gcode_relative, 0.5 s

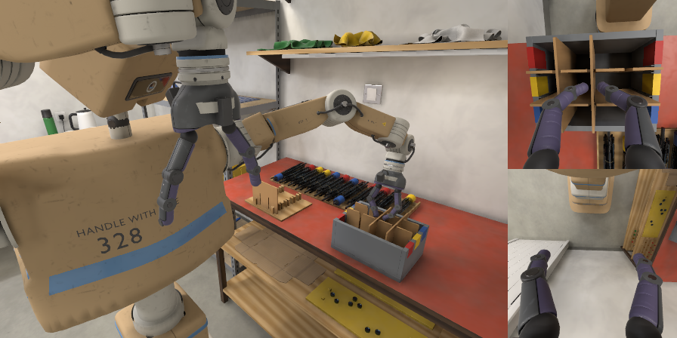R 282 34 1269, 0 0 -100, 0 100 0, 126, tips 0 -74 146, 0 74 147. L 262 666 943, 4 -34 -94, -100 -2 -4, 13, tips 0 16 145, 0 -14 146. Base. Camera 577 -154 1447, -69 61 -39, 67 74 -4

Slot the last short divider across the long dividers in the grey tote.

T2 G91 G1 X-73.4 Y-2.1 Z45.9 A-7.3 B-0.2 C-18.5 S12.4
